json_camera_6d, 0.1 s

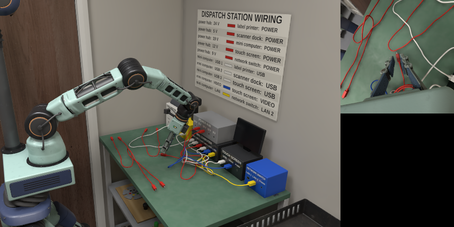R -23 168 1501, -40 80 44, 34 -32 88, 21. Base. Camera 730, 1 -94 -35
{"arm": {"position": [-0.023, 0.168, 1.501], "rotation": [-0.848, -0.509, 0.148, 0.345, -0.317, 0.884], "gripper": 0.021}, "base": [0.000, 0.000, 0.000]}

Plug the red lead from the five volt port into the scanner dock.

{"arm": {"position": [-0.022, 0.187, 1.509], "rotation": [-0.849, -0.507, 0.147, 0.343, -0.319, 0.884], "gripper": 0.021}, "base": [0.000, 0.000, 0.000]}
